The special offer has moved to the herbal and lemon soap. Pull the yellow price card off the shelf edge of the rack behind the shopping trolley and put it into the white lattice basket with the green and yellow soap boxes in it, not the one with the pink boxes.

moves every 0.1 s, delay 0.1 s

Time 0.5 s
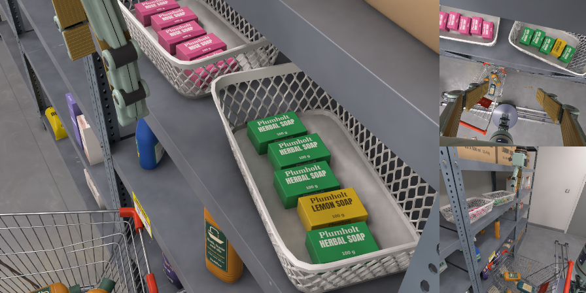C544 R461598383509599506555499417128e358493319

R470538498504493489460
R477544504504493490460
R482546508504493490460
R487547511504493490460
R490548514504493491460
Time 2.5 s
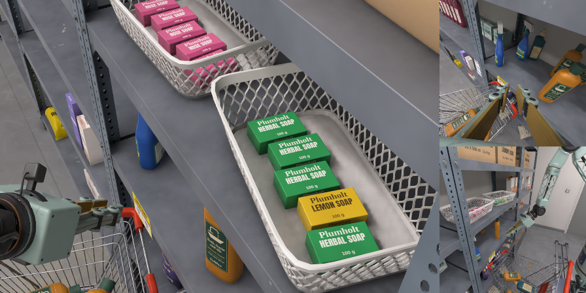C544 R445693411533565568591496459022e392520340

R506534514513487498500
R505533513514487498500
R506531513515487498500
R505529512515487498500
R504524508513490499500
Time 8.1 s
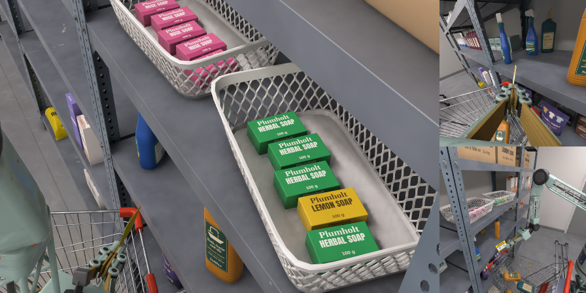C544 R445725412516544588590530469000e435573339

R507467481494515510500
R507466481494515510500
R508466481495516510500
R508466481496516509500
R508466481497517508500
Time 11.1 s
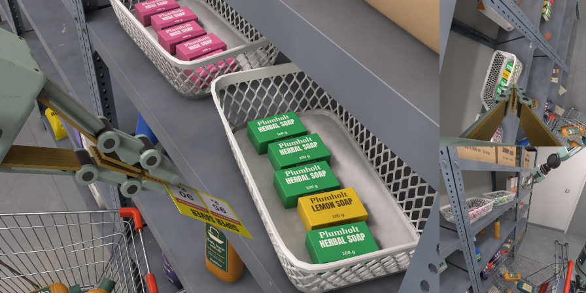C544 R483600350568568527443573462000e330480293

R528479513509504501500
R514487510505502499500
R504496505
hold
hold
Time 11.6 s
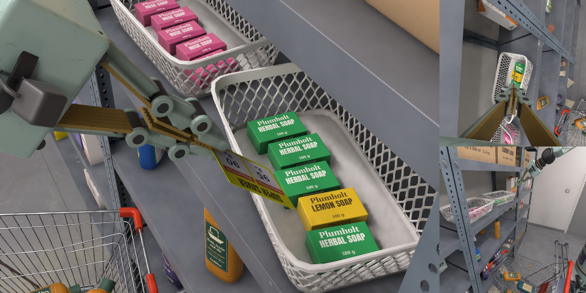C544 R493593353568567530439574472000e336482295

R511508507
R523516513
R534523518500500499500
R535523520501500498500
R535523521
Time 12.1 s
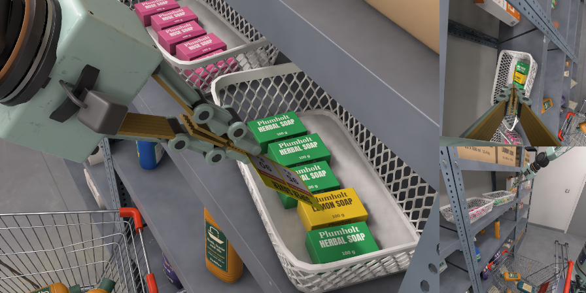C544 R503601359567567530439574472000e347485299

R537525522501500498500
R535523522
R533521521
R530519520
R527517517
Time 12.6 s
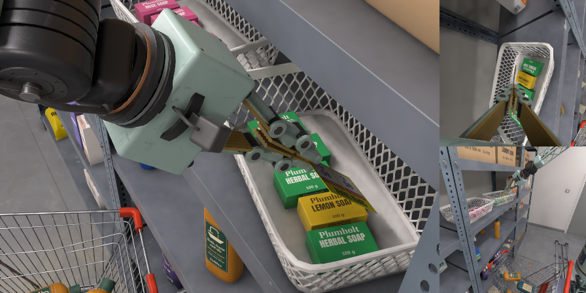C544 R522615370568567531439574473000e369495308

R520516513
R516515511
R512512509
R508511504
hold
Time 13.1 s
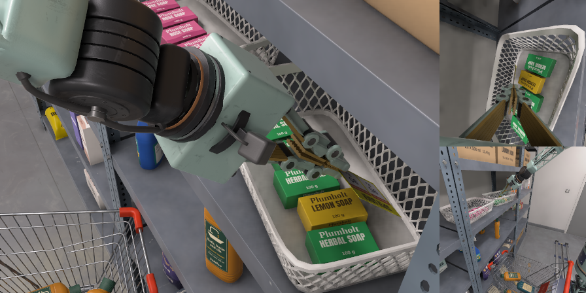C544 R532624376568566531440575473000e381503314

R501501500
hold
hold
hold
hold
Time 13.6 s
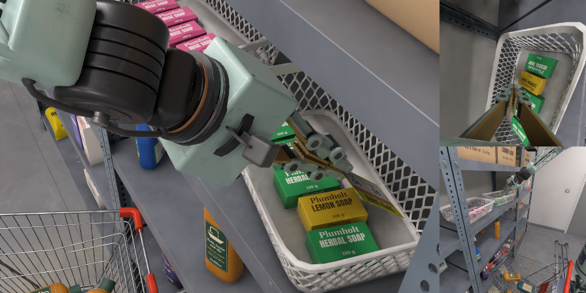C544 R532624376569566531440575473000e382504314

R500500500500500500510
R499501500500500500509
hold
R500500500
hold
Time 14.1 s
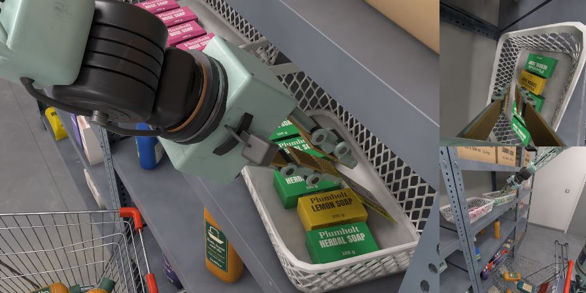C544 R532624376569566531440575473015e382504314

hold
hold
hold
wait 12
R506502503
R512503505
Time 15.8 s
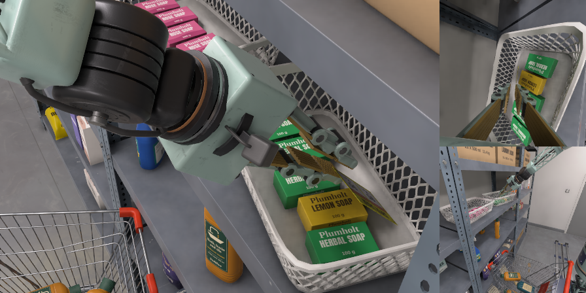C544 R532624376569566531440575473015e382504314

R514504506
R512501505
R509500505
R508501505
hold
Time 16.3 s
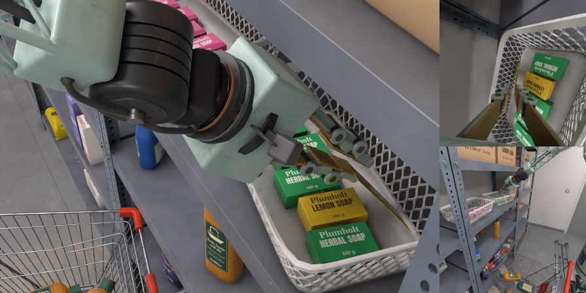C544 R539626379568566531440575473015e387508316

hold
hold
hold
hold
hold
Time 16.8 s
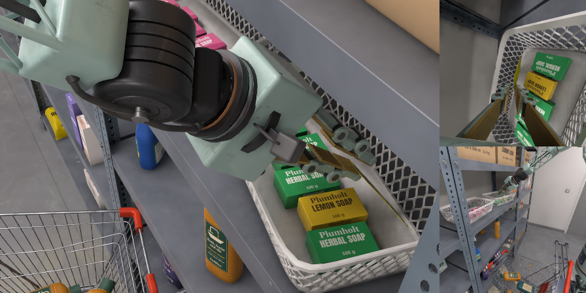C544 R539626379569566531440575473015e388508317

hold
hold
hold
hold
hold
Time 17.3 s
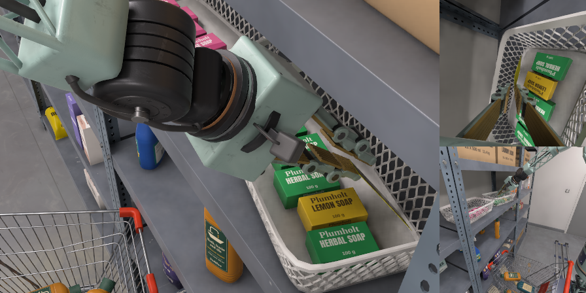C544 R539626379569566531440576473015e388508317

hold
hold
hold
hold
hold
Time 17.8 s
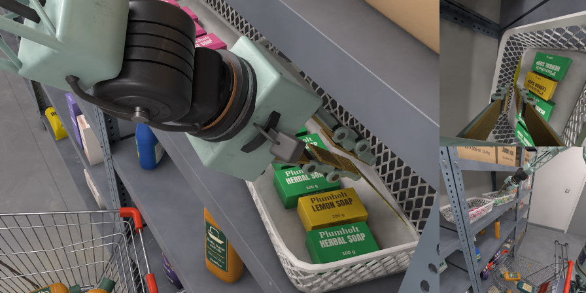C544 R539626379569566531440576473015e388508317

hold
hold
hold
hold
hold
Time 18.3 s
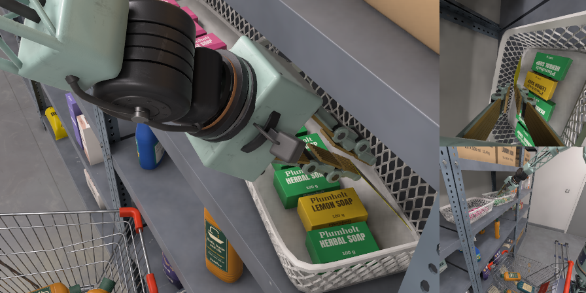C544 R539626379569566531440576473015e388508317

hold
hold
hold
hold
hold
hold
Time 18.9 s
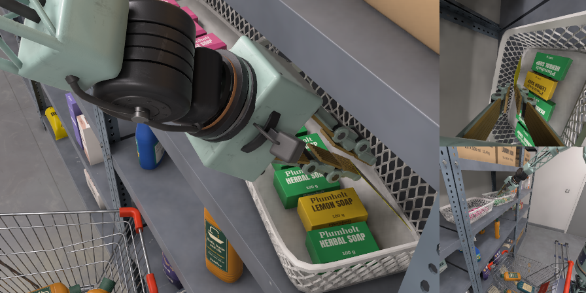C544 R539626379569566531440576473015e388508317

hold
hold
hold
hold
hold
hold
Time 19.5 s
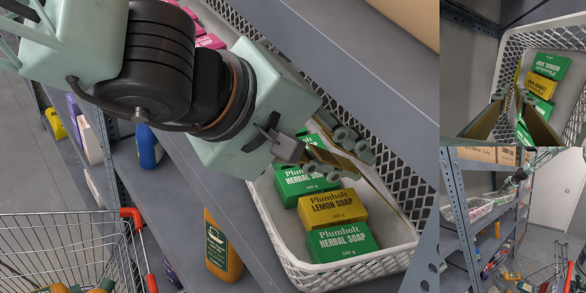C544 R539626379569566531440576473015e388508317

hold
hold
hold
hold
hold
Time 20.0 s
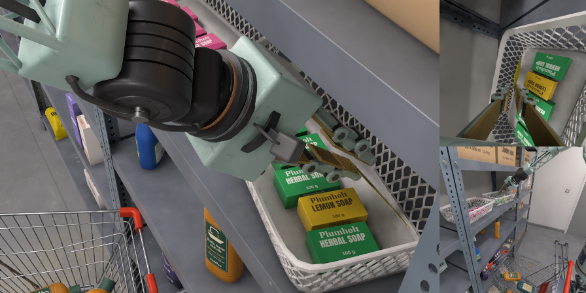C544 R539626379569566531440576473015e388508317

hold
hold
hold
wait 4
R502500493
R504500486
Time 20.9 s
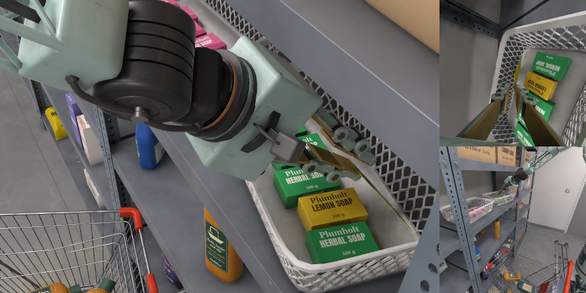C544 R539626379569566531440576473015e388508317

R505500483
R505500485
R504500486
R504500486
R503500489
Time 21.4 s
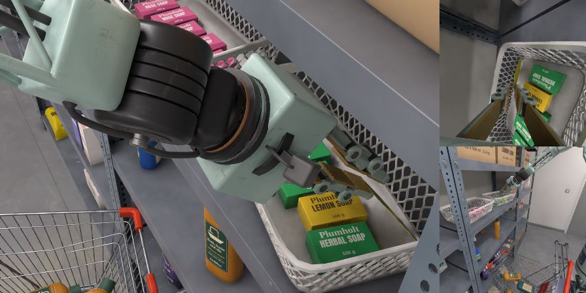C544 R542626370569566531440575473015e389508313

R502501493
R501501496
hold
hold
hold
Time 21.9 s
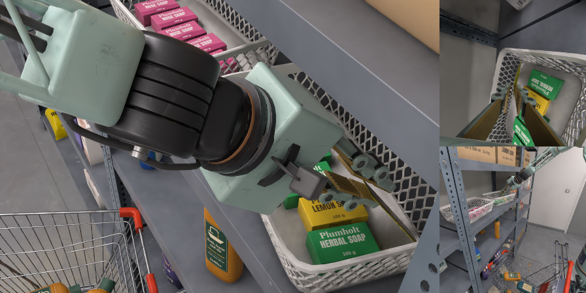C544 R543626368569566531440575473015e389508311

hold
hold
hold
hold
hold
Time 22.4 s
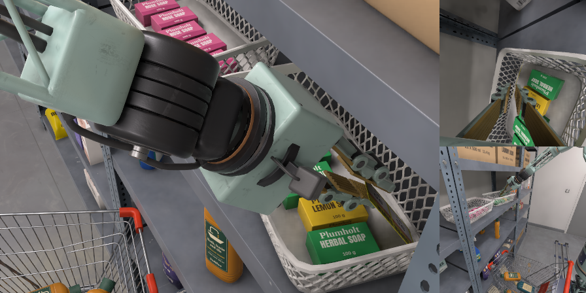C544 R543626368569566531440575473015e389508311

hold
hold
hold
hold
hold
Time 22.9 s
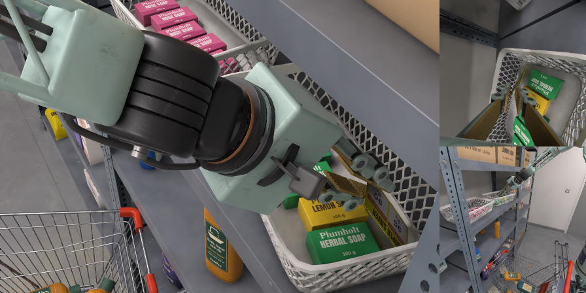C544 R543626368569566531440575473015e389508311

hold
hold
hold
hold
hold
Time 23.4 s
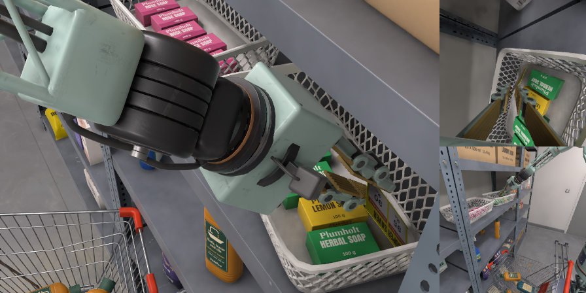C544 R543626368569566531440575473015e389508311

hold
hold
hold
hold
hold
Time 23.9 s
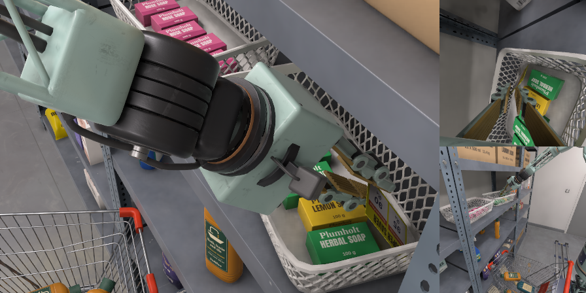C544 R543626368569566531440575473015e389508311

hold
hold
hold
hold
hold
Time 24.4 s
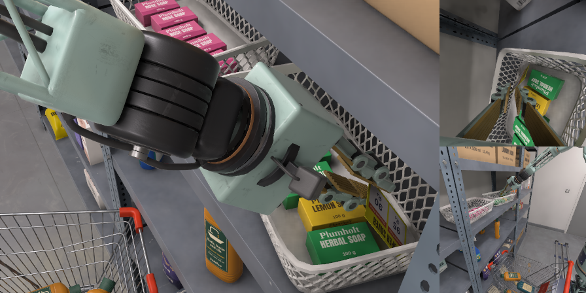C544 R543626368569566531440575473015e389508311

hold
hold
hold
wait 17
R493496505
R485490509
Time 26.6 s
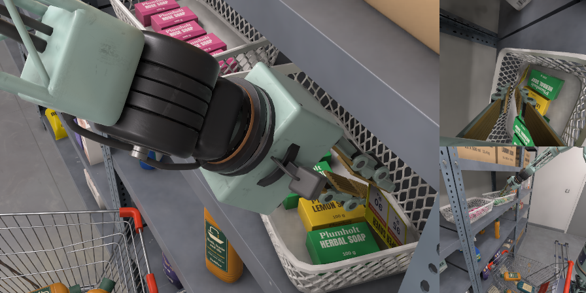C544 R542626368569566531440575473015e389508311

R476482510
R472479507
R471479503
R476481500
R486490499
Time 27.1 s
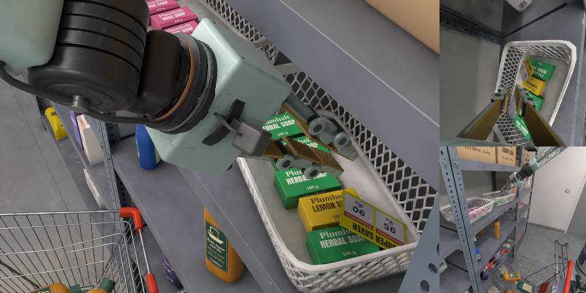C544 R529615372569565531441576473015e377500311

hold
hold
hold
R491491496500500500535
R481483491
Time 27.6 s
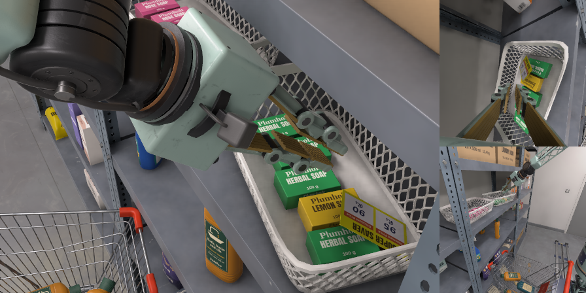C544 R526614371569566531440575473015e374498310

R470476486
R466477483
R462481481
R458483480
R458485479
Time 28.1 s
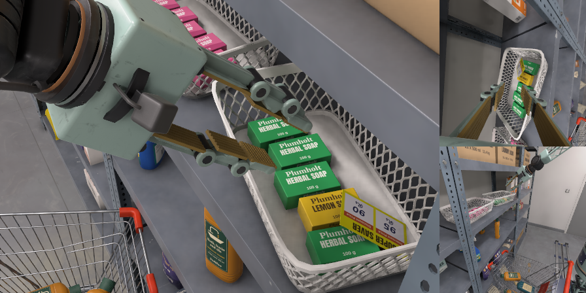C544 R509601363570565531441576473050e356489303

R461488479
R466491481
R473494485
R486498491
hold
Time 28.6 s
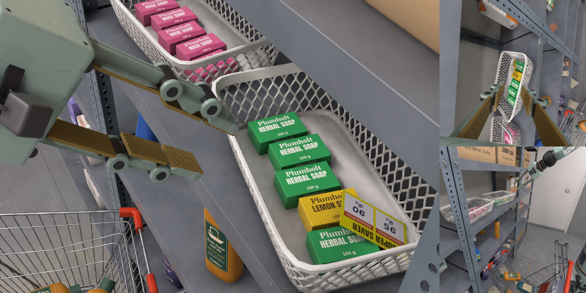C544 R490595354570564531441576473050e336482295

hold
hold
hold
hold
R500501500
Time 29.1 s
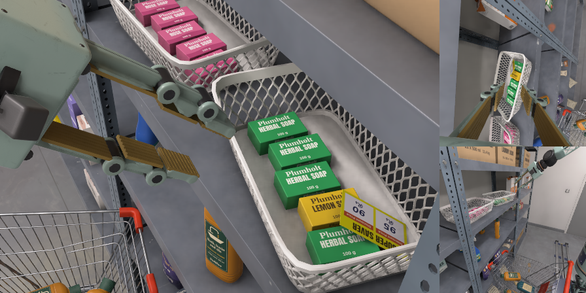C544 R490595354569565531440576473050e335481294

hold
hold
hold
hold
hold
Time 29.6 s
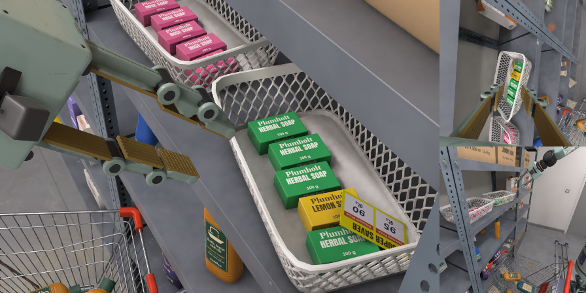C544 R490595354569565531440576473050e335481294

hold
hold
hold
hold
hold
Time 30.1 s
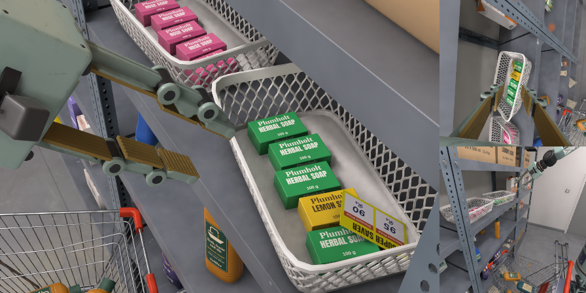C544 R490595354569565531440576473050e335481294

done
